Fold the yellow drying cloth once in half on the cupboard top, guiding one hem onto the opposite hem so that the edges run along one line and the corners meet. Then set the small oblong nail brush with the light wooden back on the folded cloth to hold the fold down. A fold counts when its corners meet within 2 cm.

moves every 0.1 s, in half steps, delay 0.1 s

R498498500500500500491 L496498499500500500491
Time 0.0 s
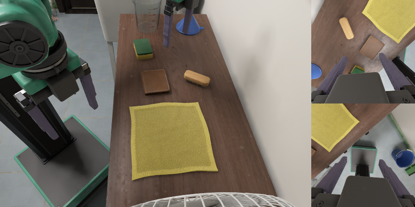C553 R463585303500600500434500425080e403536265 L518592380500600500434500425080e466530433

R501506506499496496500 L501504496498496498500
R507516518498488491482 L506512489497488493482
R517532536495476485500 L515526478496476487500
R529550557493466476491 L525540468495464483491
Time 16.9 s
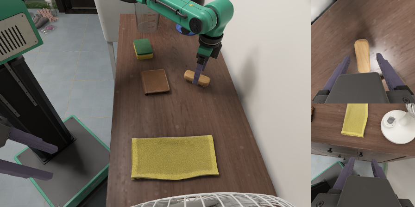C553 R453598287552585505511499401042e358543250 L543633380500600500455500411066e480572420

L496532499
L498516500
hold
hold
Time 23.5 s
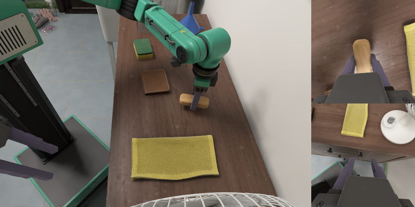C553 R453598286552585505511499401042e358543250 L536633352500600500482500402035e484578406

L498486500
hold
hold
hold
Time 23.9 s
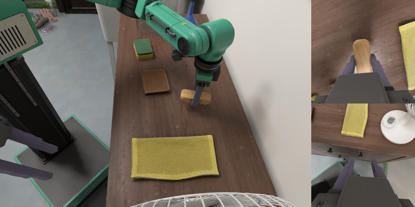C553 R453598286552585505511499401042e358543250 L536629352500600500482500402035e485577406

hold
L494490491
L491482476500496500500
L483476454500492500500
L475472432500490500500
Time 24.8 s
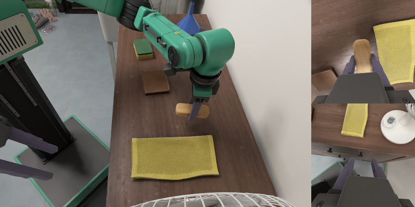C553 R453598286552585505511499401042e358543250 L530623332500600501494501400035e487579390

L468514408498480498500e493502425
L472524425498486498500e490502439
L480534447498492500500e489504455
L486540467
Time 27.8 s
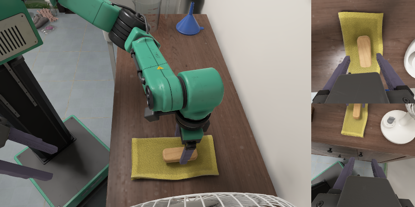C553 R453598286552585505511499401042e358543250 L520623308500600499511499401066e485580372

L471436582502500500500e526454591
L467446591e518448602
L467452591e508440602
L470462580e499446586
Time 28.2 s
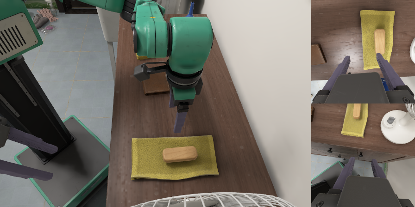C553 R453598286552585505511499401042e358543250 L515608324502600500510499401066e490570391

L476474556e494462558
L485484534
hold
L497498504
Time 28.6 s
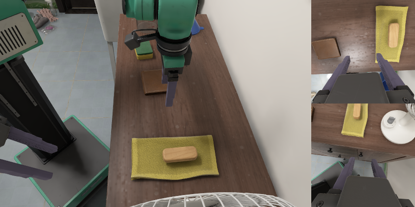C553 R453598287552585505511499401042e358543250 L510602336501600500510500401066e489562406

hold
hold
hold
hold
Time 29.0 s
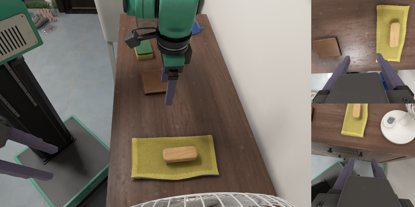C553 R453598286552585505511499401042e358543250 L510602337500600500510500401066e489562406

hold
hold
hold
hold
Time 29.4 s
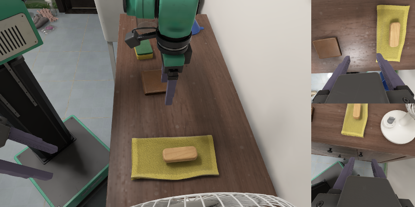C553 R453598286552585505511499401042e358543250 L510602337500600500511500401066e489562406

hold
hold
hold
hold
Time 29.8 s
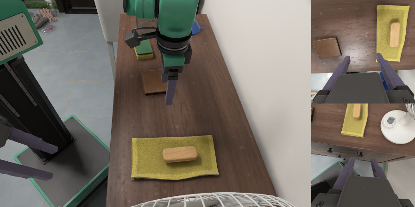C553 R453598286552585505511499401042e358543250 L510602337500600500511500401066e489562406

done
